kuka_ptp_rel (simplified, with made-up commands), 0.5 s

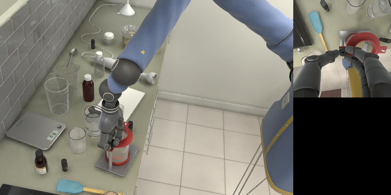R joints 123 -1 -131 94 -46 31 -70, 760 125 1086, -1 0 -100, -26 -97 0, 14, tips 0 -19 176, 15 19 178, -15 17 178. Torso joints 773. Base. Camera 559 892 2022, 8 -75 -66, -98 -18 8

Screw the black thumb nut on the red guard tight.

PTP_REL {A1 -5.69, A2 3.92, A3 8.80, A4 -1.19, A5 -11.26, A6 -4.67, A7 50.67}
GRIP(0.2)
